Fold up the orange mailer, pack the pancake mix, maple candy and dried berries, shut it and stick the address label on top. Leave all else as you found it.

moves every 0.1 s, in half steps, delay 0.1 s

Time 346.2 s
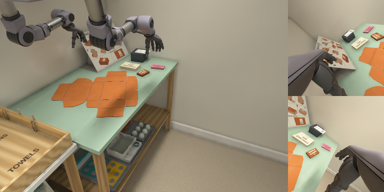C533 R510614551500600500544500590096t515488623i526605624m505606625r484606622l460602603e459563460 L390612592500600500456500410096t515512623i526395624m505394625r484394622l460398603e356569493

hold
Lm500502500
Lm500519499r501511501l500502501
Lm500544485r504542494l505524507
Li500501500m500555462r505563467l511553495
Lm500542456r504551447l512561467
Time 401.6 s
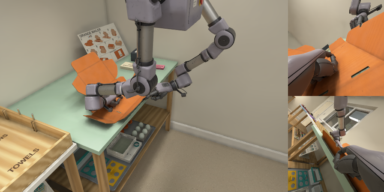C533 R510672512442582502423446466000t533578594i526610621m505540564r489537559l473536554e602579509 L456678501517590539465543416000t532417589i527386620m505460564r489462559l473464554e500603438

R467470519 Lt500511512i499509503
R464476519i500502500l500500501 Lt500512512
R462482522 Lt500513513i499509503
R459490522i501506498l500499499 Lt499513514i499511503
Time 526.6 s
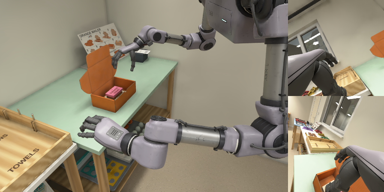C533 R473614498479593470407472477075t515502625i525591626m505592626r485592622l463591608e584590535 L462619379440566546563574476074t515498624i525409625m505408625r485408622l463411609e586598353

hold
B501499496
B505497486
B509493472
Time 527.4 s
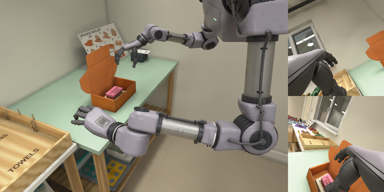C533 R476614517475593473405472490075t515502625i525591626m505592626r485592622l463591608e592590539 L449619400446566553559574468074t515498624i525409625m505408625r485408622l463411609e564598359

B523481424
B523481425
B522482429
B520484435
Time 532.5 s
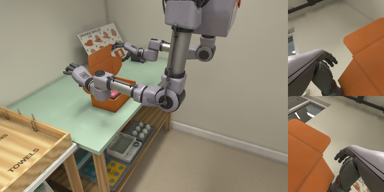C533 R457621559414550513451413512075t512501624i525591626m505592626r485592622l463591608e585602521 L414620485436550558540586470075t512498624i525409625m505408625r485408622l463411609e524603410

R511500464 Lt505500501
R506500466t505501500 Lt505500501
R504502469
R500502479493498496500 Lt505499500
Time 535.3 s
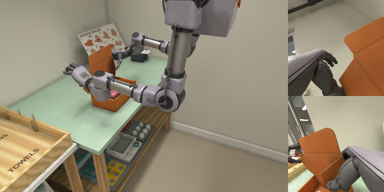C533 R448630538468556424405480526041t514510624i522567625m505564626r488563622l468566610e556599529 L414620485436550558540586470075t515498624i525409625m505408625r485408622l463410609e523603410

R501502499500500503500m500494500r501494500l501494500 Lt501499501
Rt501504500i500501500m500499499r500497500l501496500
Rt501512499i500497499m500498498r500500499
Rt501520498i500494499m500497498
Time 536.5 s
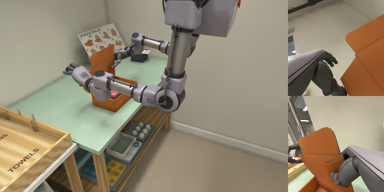C533 R448630538467556424406479526006t515532622i521555623m505550624r489553621l470554610e557599529 L414620485436550558540586470074t516498624i525409625m505408625r485408622l463410609e524603410

Rt500507499i500495500m500493498r500496500 L499502510500502500500
Rt500510498i500495499m500493497 L507502507
Rt500512497i500494498m500492497 L521502494500502500500
Rt500514496m500493497 L532504491
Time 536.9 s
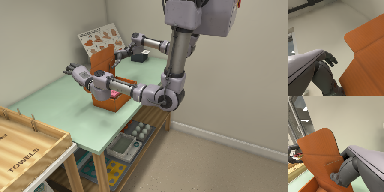C533 R448629538467556424406479526005t515530623i521553624m505548624r489548621l471550610e557599529 L415620486436550559540587470074t514498624i525409625m505408625r485408622l463410609e525603410

Rt500516496i500494498m500491497l500499500 L534506492
Rt500517495i500493498m500491496r500499500l500498500 L534504498
L535504499t503501500
L534504504t504502501
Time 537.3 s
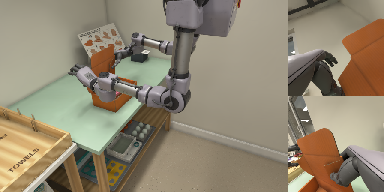C533 R448629538467556424406479525004t515530624i521552624m505548625r489548621l472549610e557599529 L421621485437550559540586469073t513497624i525409625m505408625r485408622l463410609e531603408

L534506506
L532506509t505502501
L532504512
L531504517
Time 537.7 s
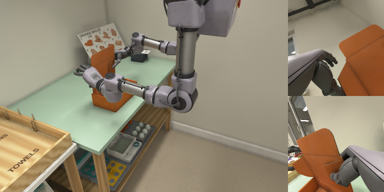C533 R448629538467556424406479526004t514530624i521552624m505548625r489547621l472548610e557599529 L428622486437550559540586469075t515499625i525409625m505408625r485408622l463410609e537603410

L529504518
L514500515501502493500
L498496511502504483500t502500499
L486492509501506477500
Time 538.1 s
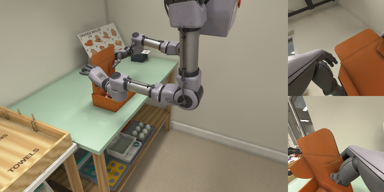C533 R448629538467556424406479526004t514530624i521552624m505548625r489547621l472548610e557599529 L433623489439552560542585469076t516500625i525409625m505408625r485408622l463410609e541602416

L485492508500506476500t501498499
L483494507500506473500t501498500
L484500512503516460500
L486506519507530444500t500496500i500503500m500502500r500501500l500501500
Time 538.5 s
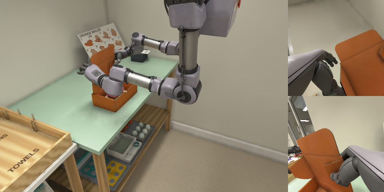C533 R448629538467556424406479526004t514530624i521552624m505548625r489547621l472548610e557599529 L430622491453562563555576467075t516499624i525409625m505408625r485408622l463410609e538602422

Rt499517495 L487512521508536437500i500502500m500501500r500504500l500502501
L493516520506536442500t501490501i500505501m500502500r501507500l501504500
R503504497500500500500 L498516517507532447500t501484501i499508501m500504500r501507500l501503500
L500516516507528453500t502483500i499509500m500505500r500505500l501503500
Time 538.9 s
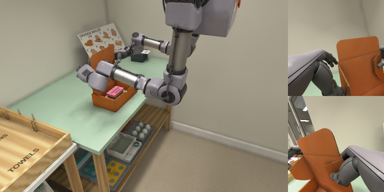C533 R448629538467556424406478526004t514530624i521552624m505548625r489547621l472548610e557599529 L430625496499568573572551453068t514494624i524412626m505410625r486413622l464414610e520602419

L499514513506522457500t502483499i499509500m500506500r500503500l501503500
L499512513502516462500t502485498i499508499m500507500r500505500l501505500
L504510514499508467500t502484497i499509499m500509499r501507500l501507500
L505508515501504474500i499508499m500509500r501509500l502508500
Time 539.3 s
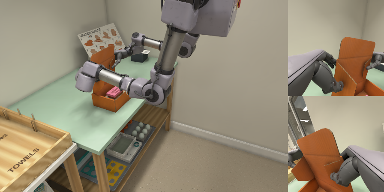C533 R448629538466556424406478526004t514531624i521552624m505548626r489547621l472548610e557599529 L431628499530562573577529443042t514479624i523424625m505418625r486419622l465420610e509600420

L507508517502502480500t502492499m500506500r501508500l501507500
L505506515500502484500t501499500i500502500m500504500
L505502515t501500501i500501500m500503500r501506500l501505500
L507504514i500501500l501505500
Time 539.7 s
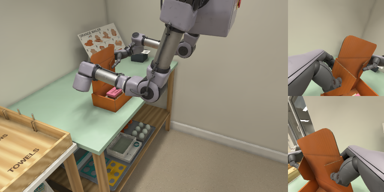C533 R448629538466556424406478526004t514531624i521552624m505548626r489547621l472548610e557599529 L432629502540556572579519442029t514472623i523430625m505426625r487428622l467427610e507600422

L507504514m500502500r500504500
L505504515501500501500t501497500i500502500m500502500r500503500
L502502515m500502500l500502500
Rt498516495m500490495 L501502514t501496499i500502500m500502500
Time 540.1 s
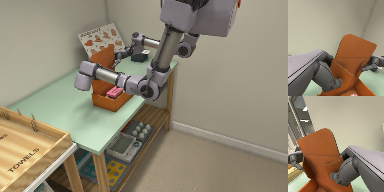C533 R448629538466556424406478526004t514531624i521552624m505548626r489547621l472548610e557599529 L433629504540556572579519441028t515473624i522432625m505428625r487433622l468432610e507599425

R506504500500502500500 L499500507502498504500t501495499i500502500m500502500r500502500l500502500
R511504502500504500500 L501500501t501494499i500503500m500502500
R511504502 Lt501493499m500502500l500501500
Lt501492499i500503500m500503500r500501500l500502500
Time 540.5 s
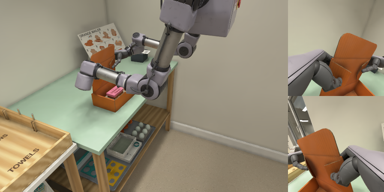C533 R449629539465556425406478527004t514531624i521552624m505548626r489547621l472548610e559600529 L434629506539556573579521442023t515471623i522434625m505431625r488435622l468434610e508600425

L499500501t501491498i500504499r500502500
Lt501490498i500505499m500503499r500503500l501503500
R504504498 Lt501490497i500506499m500504499
Lt501490497i500506499r500502500l500502500
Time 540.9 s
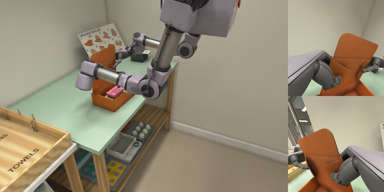C533 R449629539465556425406478528005t514531624i521552624m505548626r489547621l472548610e559600529 L433630506539556573579521442014t516465623i522437624m505434624r488437622l468436610e508600425

Lt501491497i499507498m500503499r500502500l500502500
Lt501491498i499507498m500503500r500502500l500502500
Lt500492498i499508498r500502500
Lt500492497i499509497m500503500r500502500l500502500
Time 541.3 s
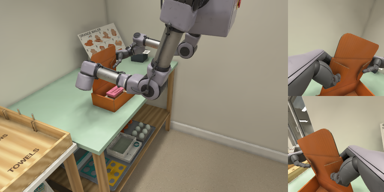C533 R450629539465556425406478528005t514531624i521552624m505548626r489547621l472548610e559600529 L433629506539556573579521442005t516460622i522439624m505438624r488440622l469439610e508600425

L501502499501500501500t500491497i499510497m500503500r500502500l501502500
R508506497502500507500 L508502494505500507500r500502500l501502500
R517508493504500514500 L516504491508500512500r500502500l500502500
R529512488507500522500 L526510486514502520500t501490496i499511496m500503499r500502500l500502500
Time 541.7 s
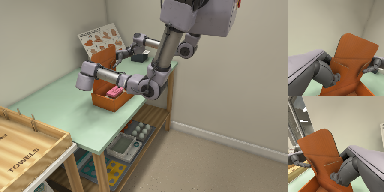C533 R450629538463555425407475527005t514530624i521552624m505548626r489547621l472548610e561600528 L434630506537556575578525443003t515459622i522440625m505441624r488442622l469441610e510600424

R536518484510500531500i500495498m500490494 L533516484520502529500i499512496
R540526482512498540500 L538522481525500533500t501490497
R543534482513498543500 L543528479526500534500
R543542482514500544500 L541536480529502536500r500504499
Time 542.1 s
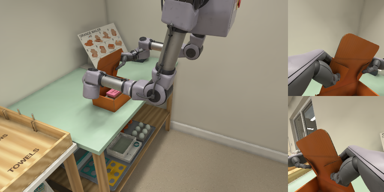C533 R456632535451550429416451524005t514531624i521552624m505548625r489547621l472548610e571601529 L440632502526551582571548448003t515459622i522440625m505441624r488443622l470443610e515602415

R540546485513500546500 L539542483529502539500t501489496m500503499l500501500
R533548489513500546500m500488494r500497499 L533544487529500539500
R527546494513500543500t499513496i500497499m500491496 L525540490528500535500t501489496i499507498r500504498
R513526498506502521500t500505499i500499500m500496499r500498499 L508518494515500516500t501495499i500502500m500501500r500502499
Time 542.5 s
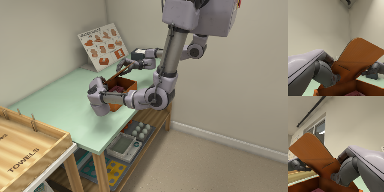C533 R463639532436538433437424518005t512530624i521550623m505549626r489549622l472548610e570601533 L447640499514538591553575460003t514461623i521443624m505442624r488443622l470443610e511601412

R500502506498500493500t501501500i500501501m500499500r500499499 L494494500497500495500t501498499i500498500m500499500r500501500l500499500
R496490510493500478500t501500500i500502500m500500499 L487484499488500481500t501499499r500499500
R495488514491500474500t501502500i500501500m500498499r500498499 L486482498486500480500t501497499i500499500m500501500r500501500l500501500
R497490516494500476500t500501500m500498499r500498499 L485484492488500481500m500501500l500501500
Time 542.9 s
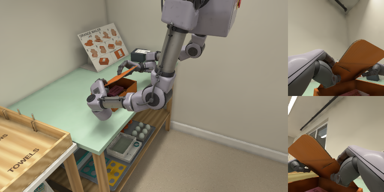C533 R463639533437539433435427519008t513529624i521551624m505552627r489551623l472549610e573601533 L446639498515539591555573459006t515463623i521442624m505441624r488441623l470442610e513602411

R501492520496500480500t500500499i500501500m500499499r500499499l500501500 L487486491489500485500t500499499i500498500m500498500r500499500l500498500
R506494521496502486500t500497499i500504500m500502498r500504500l499504500 L488490487491500489500t500502499i501494500m500494500r500496499l499495500
R508496521496502489500t501501499i500503500m500501497r500501499 L488494484494500492500i500498500m500496500r500497499l499497500
R507494522498500493500t501499499i501506500m500504498r500504499 L485496481t500504500i500496501m500495500r500495499l499495500
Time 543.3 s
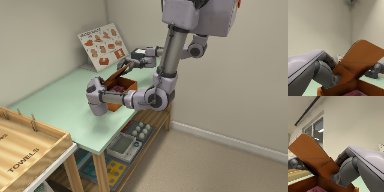C533 R464637537442544432426436522014t513525624i521555624m505554627r489553623l471551610e575601534 L444637496519544587562564454013t514466623i522438624m505437624r488438623l469440610e514602409

R506494524498500496500i501506500m500504498r500505499l499504500 L483494483497500497500t501504500i500497500m500495500r500495499l499495500
R501494523t502498500i501508501m500510499r499511498l498510500 L485494487t501509501i501492501m500494501r499492499l499494500
R501492517i500505501r499509500l498508500 L488494487i500495500m500498501r500497500l499495500
R514482526507504501500t502496501i501506501m500509501r499509500l498510500 L488484471498496506500t500507501i501493500m500497501r500497500l499494500
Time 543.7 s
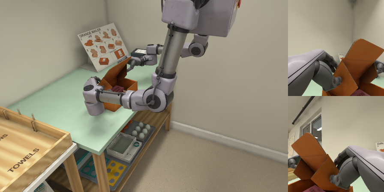C533 R465636541443545431425438522023t515524624i522562625m505561624r488561621l470558610e576600537 L441636493520545587563562453026t515473624i522431625m505431625r487431621l468434610e512601406

R532472536514506502500t501492500i501508500m500508501r499509501l498511500 L491472452495492512500t500506500i501491499m500494500r500495500l498492500
R542472540516508503500t500491500i501510500m500509500r499510500 L495470445494492516500t500508500i501491500m500491500r499492500l498491500
R536476532513508503500t499490500i501511500m500510500r499511500l497512500 L497476452495492514500t500510500i501492500m500489500r499490500l498490499
R524480524510506504500t499490500i501511500m500511500r499511500l497512500 L494480465496494510500t500511500i501492500m500489500r499489500l498492500
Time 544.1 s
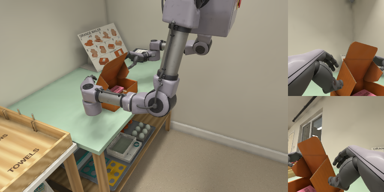C533 R471631549439550438426435520041t516516624i523572625m505572625r487573621l467570610e586598542 L438631483512550586560565453043t515481624i523421625m505424625r487425622l466424610e515600396

R515486513507502504500t500490500i501511500m500511500r499510500 L497488479498496506500i500495500m500493500l499494500
R506494508t500494500m500507500l498508499 L498494490i500498500l499496500
R502498504t500498500 L498498496
R501500501t500501500i500501500
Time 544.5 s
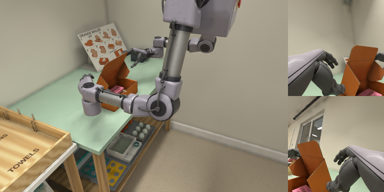C533 R473629552437552442428433518063t515506624i524584625m505584625r486584621l464583610e589597544 L438628479508552585559567454059t515490624i524415625m505416625r486416621l464416610e516600392

Rt500502500 Ll500499500
Rt500503500
hold
R499498499501500501500t500500501i500501500m500502500r500502500l500501500 L499500501499502501500t500501500r500499500
R489476498509498508500t500496500i500505500m500505500r500505500l500502501 L489510512489510501500t500504500i500496500m500496500r500496500l500499500
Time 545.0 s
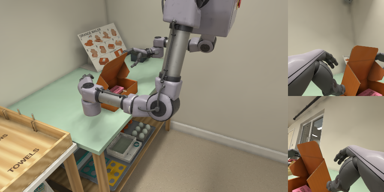C533 R474628552437551442428433518061t515509624i524584625m505584625r486584621l464585609e589597544 L438629479509552585558567453060t515491624i524416625m505416625r486415621l464415610e516599392

R476450494517492517500t500492500i501508500m500508500r499509500l499505500 L477520523476518500500t500508500i501493500m500492500r499492500l499493499
R468436493521488521500t500490500i501510500m500510500r499510500l499506498 L469524532467524501500t500510500i501490500m500490500r499490500l498491498
R467432492521488524500t500489500i501509500m500511500r499511500l498509496 L470526534465526501500t500511500i501490500m500489500r499490500l498490497
R471434490521488524500t500489499i501511500m500511500r499511500 L471528533464524498500t500508500i501492500m500492500r499493500
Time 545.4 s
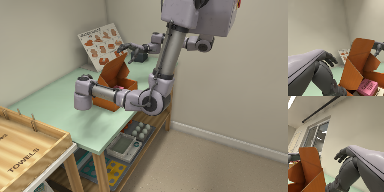C533 R468617550434550444438422503083t515498625i525595625m505596625r485596622l463590609e586597545 L433634484521568571549555433081t515501624i525405625m505405625r485405622l462406607e506599403

R470432492523490526500t500489498i501509500m500511500l498511495 L471528533464524498500
R467434489523490523500t500489497i501511497m500511498r499511498l498511494 L471528533465524501500r500498500
R463436481521488524500t500489495i501511495m500511496r499511496l497514492 L471528533465526501500
R461452463517490517500t500488494i501512493m500511494r499510495l497515490 L471528533465526501500
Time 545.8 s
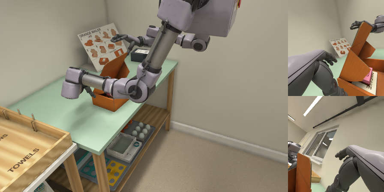C533 R461603548430547447453413485096t515484622i526607624m505610623r484609620l461600604e578596547 L428641490532582547536536414090t515506624i525401625m505401625r485401622l461403606e493595420

R460472443509496511500t500488494m500511493r499508495l497515489 L472528534465524501500
R457486428t500489494i501512492m500510493r499511492 L481538539465524501500
R460494425t500494495i501510493m500508494r499508494 L494548546470522500500
R459496426r499507495 L516552549480514501500
